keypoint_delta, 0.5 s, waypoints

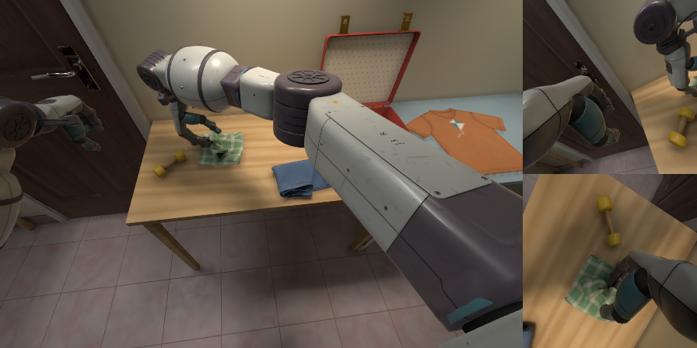R -179 539 560, 79 61 1, -61 79 0, 48, tips 21 23 153, 30 92 154, 6 92 154. L -460 415 431, -6 98 20, 28 21 -94, 41, tips 22 -27 153, 29 -88 155, 6 -88 155. Base. Head -6 54. Camera 600, 0 81 59, 100 0 0

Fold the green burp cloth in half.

R466453499476549498446532497t500499500i500501500m500500500 L500500500501501495499500504t500500500i500499500m500500500 B500500500
